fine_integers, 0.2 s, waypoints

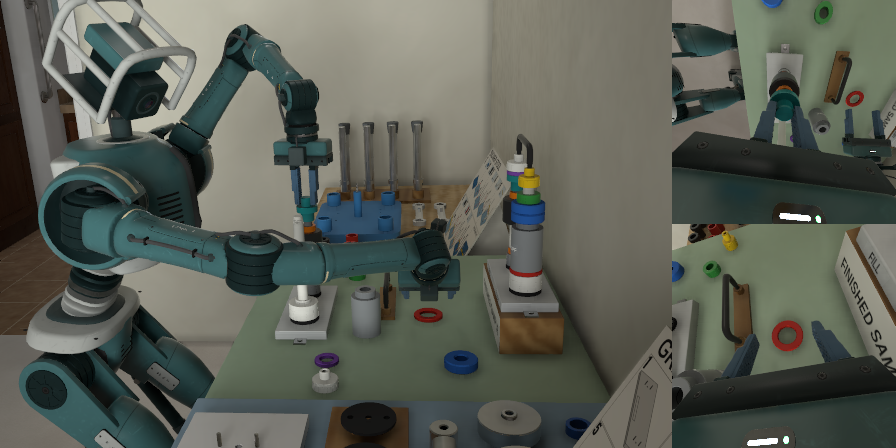R 620 -38 63, 2 74 -67, 100 -2 0, 74. L 375 57 234, 0 -1 -100, 98 -19 0, 23. Base. Camera 577 -1297 596, -10 95 -29, 99 9 -5
61964,-3752,6310,-17441,-17132,-7778,7435,37533,5748,23380,24162,19954,-51,2256,0,0,0

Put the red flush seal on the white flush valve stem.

61967,-3758,6329,-17440,-17134,-7778,7435,37517,5764,23390,24928,18991,-55,1461,-18,15,1
